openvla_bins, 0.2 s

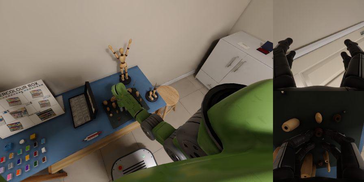R -109 134 902, 0 56 83, 34 78 -53, 20, tips 18 -17 146, 18 19 147, -18 16 146, -18 -18 146. L -600 -94 -124, -89 31 34, 46 66 59, 125, tips 18 70 147, 18 -70 146, -18 -70 147, -18 70 147. Base. Head -23 56. Camera 1585, 0 -56 -83

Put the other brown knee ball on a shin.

128 126 125 128 128 128 5 128 129 127 128 126 127 128 126 127 128 130 127 128 128 128 128 128 128 251 128 128 128 128 128 128 128 128 128 128 128 128 128 128 128 128 128
